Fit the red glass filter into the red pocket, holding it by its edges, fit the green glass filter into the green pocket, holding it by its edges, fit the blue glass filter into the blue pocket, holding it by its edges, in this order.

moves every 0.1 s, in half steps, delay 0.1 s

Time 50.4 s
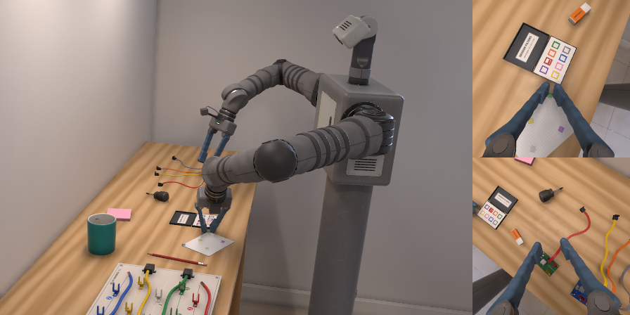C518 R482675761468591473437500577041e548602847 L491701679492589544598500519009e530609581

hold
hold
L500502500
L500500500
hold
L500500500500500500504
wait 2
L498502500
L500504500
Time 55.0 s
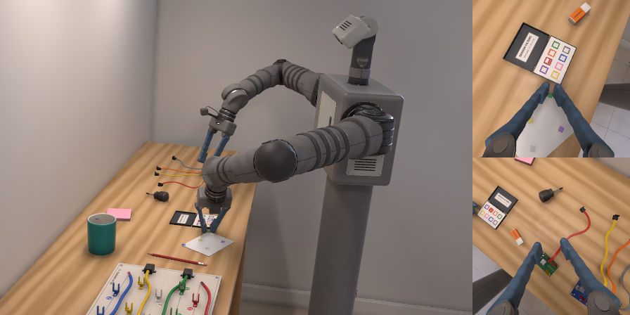C518 R482675761468591473437500577041e548602847 L491701678492589544598500519009e530609581

L500484498
L500486496
hold
L500494498
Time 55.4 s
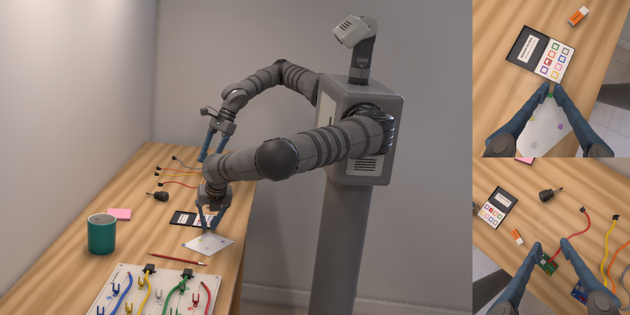C518 R482675761468591473437500577041e548602847 L491699678491589544598500519009e530608580

hold
hold
hold
L498494504500486500500
L494490510500470500500
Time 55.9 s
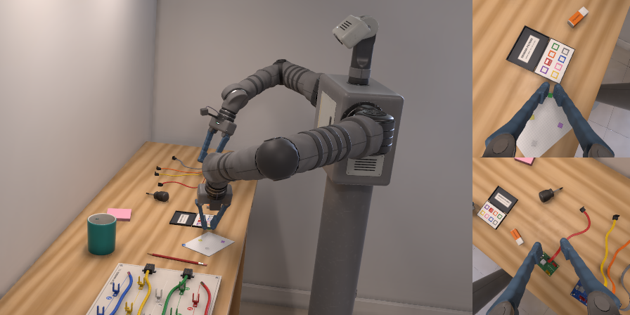C518 R482675761468591473437500577041e548602847 L491698678491589544598500519009e531607580

L491486522500456500500
L489488532500450500500
L485488540500448500500
L483490544500448500500
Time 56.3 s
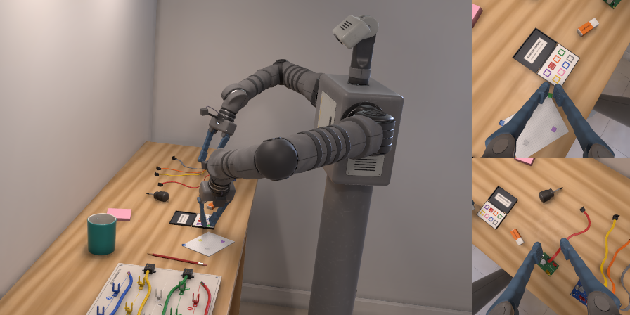C518 R482675761468591473437500577041e548602847 L490696681483589542593500538009e530608581

L483490546500448502500
L483492548502446502500e461518553
L483494548502446502500
L483496548500446500500
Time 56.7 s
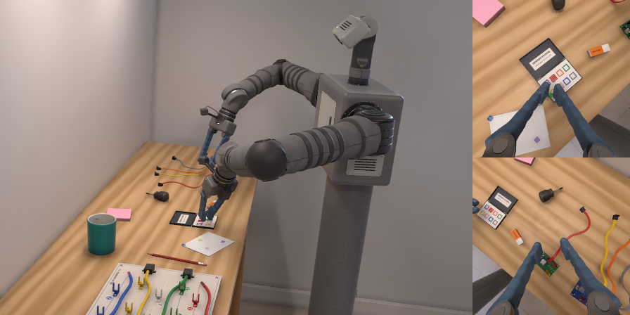C518 R482675761468591473437500577041e548602847 L487695688472589535578500563009e524611587

L483498548500448500500
L485500546500448500500
L485500546500448502500
L485502544500446502500
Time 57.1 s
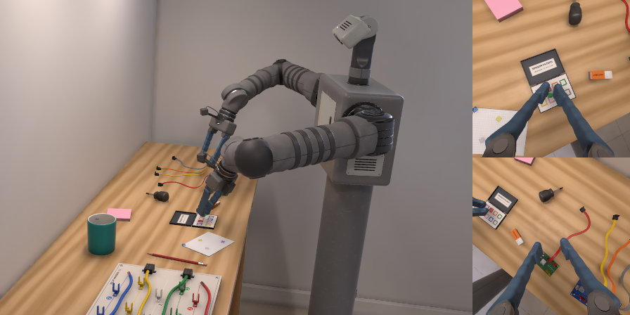C518 R482675761468591473437500577041e548602847 L485694696463589525556500583009e517614599

L487506540500448502500
L489510532500448500500e468498587
L493510522500450500500e472482581
L494512514498454500500e474470575
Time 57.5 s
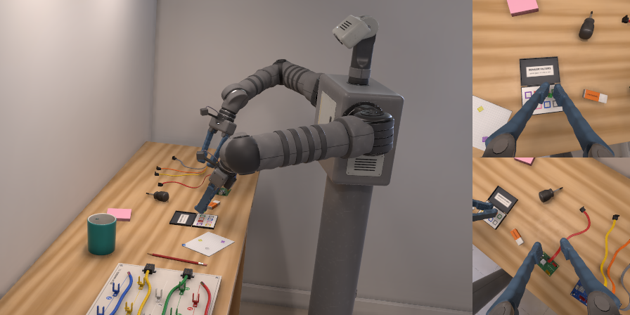C518 R482675761468591473437500577041e548602847 L482695702457589514529500596009e512617612

L498514506498468502500e483474554
L498516502e489480534
L500516500500492500500e494486518
L500512500e496488512
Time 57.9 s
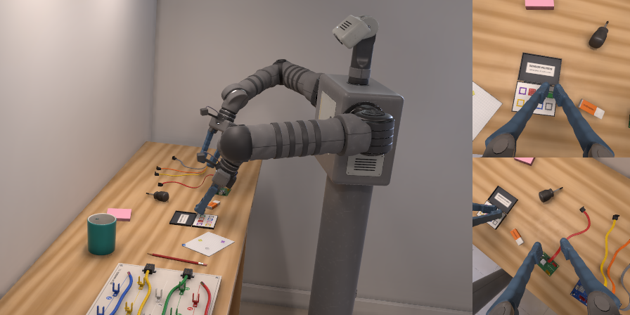C518 R482675761468591473437500577041e548602847 L482697704455589504509500600009e508613622

L500508500e498490506
hold
hold
hold
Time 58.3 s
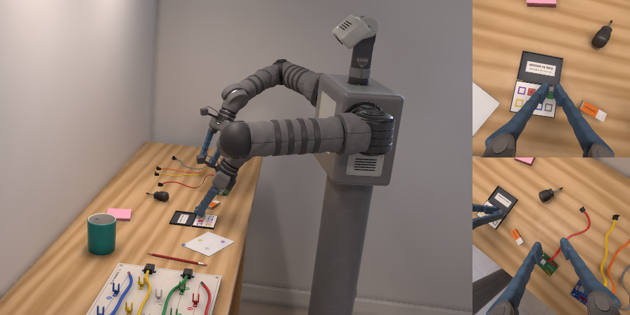C518 R482675761468591473437500577041e548602847 L482699704455589503508500600009e508611624

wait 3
L500500502
L500500502500500498500
hold
L500500502
hold
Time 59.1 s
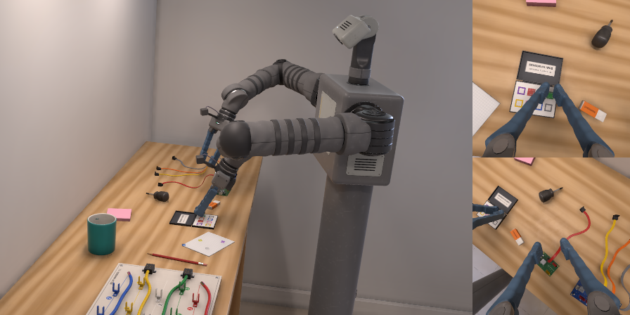C518 R482675761468591473437500577041e548602847 L482699704456590504508500600009e508611624

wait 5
L502500500500500502500
hold
hold
hold
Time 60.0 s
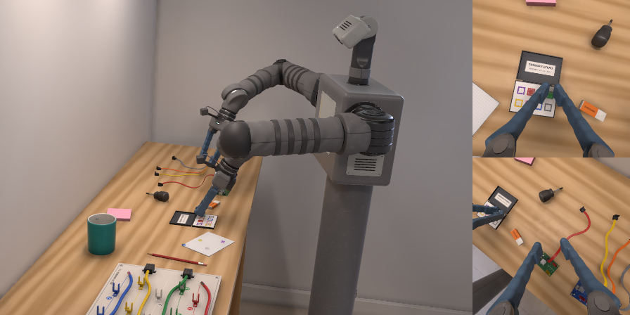C518 R482675761468591473437500577041e548602847 L482699704455589504508500600009e508611624

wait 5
L498500500500500498500
hold
hold
hold
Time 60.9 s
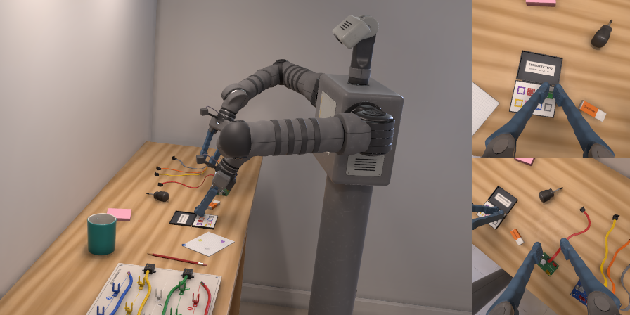C518 R482675761468591473437500577041e548602847 L482699704455589504508500600009e508611624

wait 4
L500500500500500500504
hold
L500498500
L500494500
L500490500500500500515
L500486500
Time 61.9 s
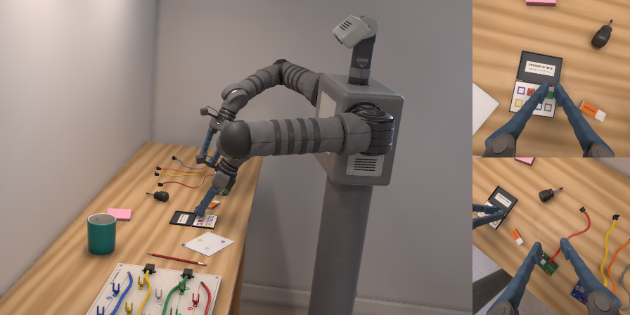C518 R482675761468591473437500577041e548602847 L482699704456590504508500600013e508611624

L500488500
hold
L500496500
hold
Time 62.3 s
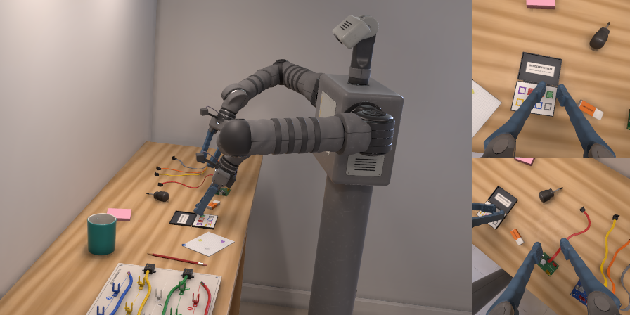C518 R482675761468591473437500577041e548602847 L482697704456590504508500600024e508609624

hold
hold
L498486486500498500504
L495472468500494500500
L488464436500490500500
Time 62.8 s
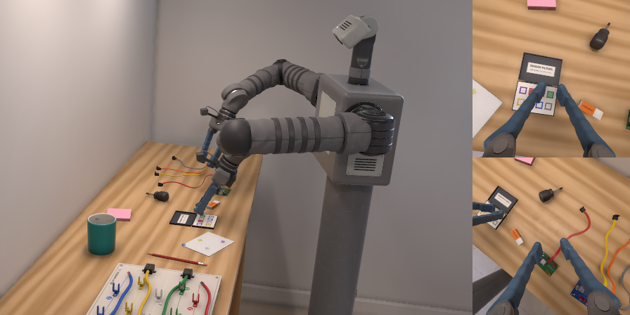C518 R482675761468591473437500577041e548602847 L481696703456590503507500600024e508609623

L481466408500486500500
L477474387500484500500
L475482375500482500500
L474490371500482500500
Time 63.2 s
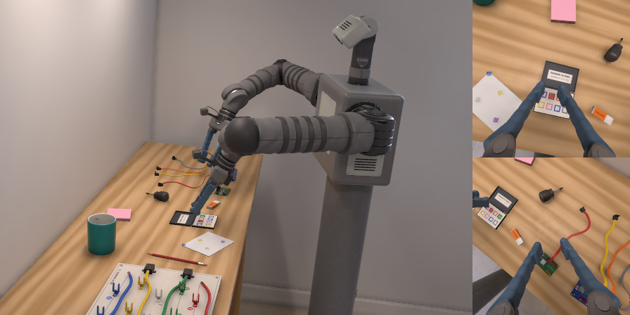C518 R482675761468591473437501577041e548602847 L479690689455589500500500600028e511605612

L474496371498482500500
L474502371498482500500e551490407
L476508373498484502500e554492412
L479514383500484502500
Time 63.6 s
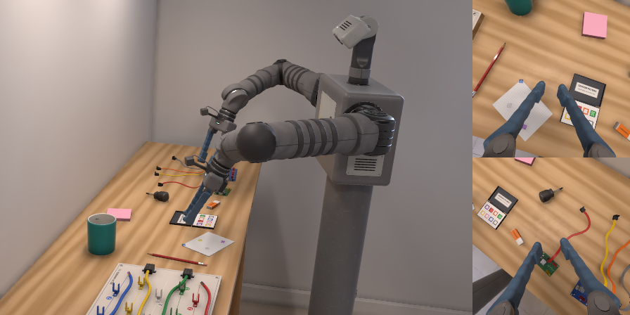C518 R482675761468591473437501577041e548602847 L475690668455589496490500599028e519603595

L481520396500486502500
L486528422500488500500
L491532446498490500500
L495530470
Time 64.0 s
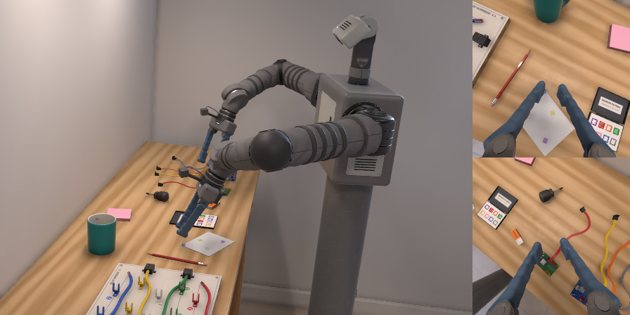C518 R482675761468591473437501577041e548602847 L472693652455589493482499598028e527604584

L498524486
L498518494
L500514498
hold
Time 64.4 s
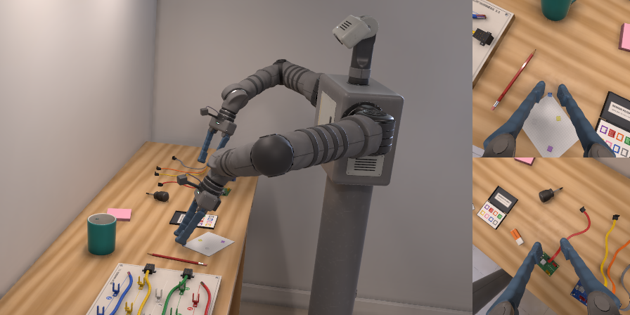C518 R482675761468591473437500577041e548602847 L471697649455589491480500598028e528607583

hold
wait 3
L500504500500500500485
L500508500
L500512500
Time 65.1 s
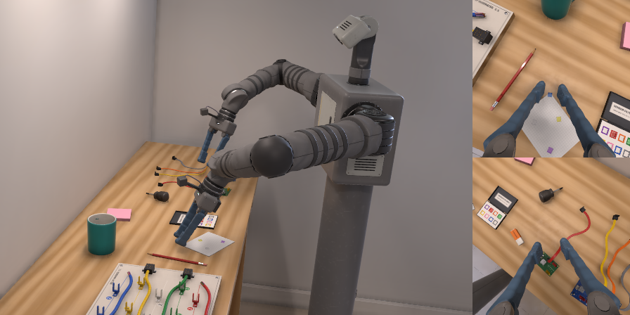C518 R482675761468591473437500577041e548602847 L472698649455589491480500598028e528607583

L500510500
L500510500
L500508500
L500508500
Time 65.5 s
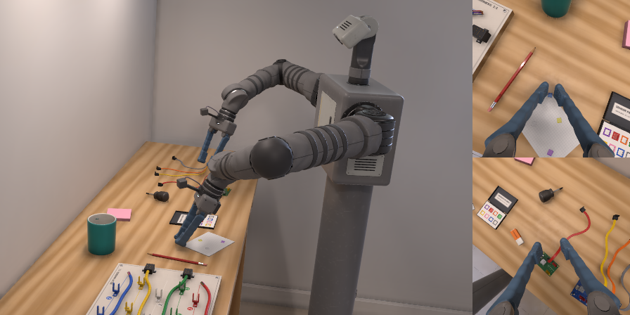C518 R482675761468591473437500577041e548602847 L472700649455589491480500598013e528608583

L500506500
L500506500
hold
L500504500
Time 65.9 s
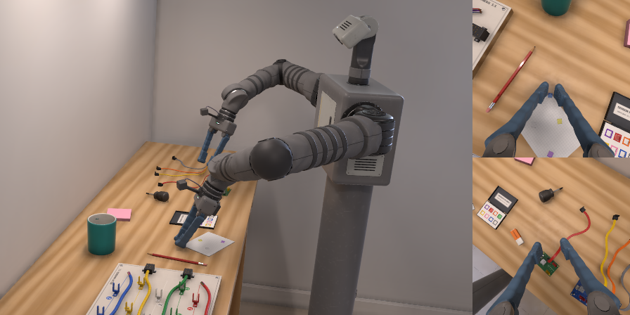C518 R482675761468591473437500577041e548602847 L472701649455589491480500598013e528609583

hold
hold
L500504500500500500496
hold
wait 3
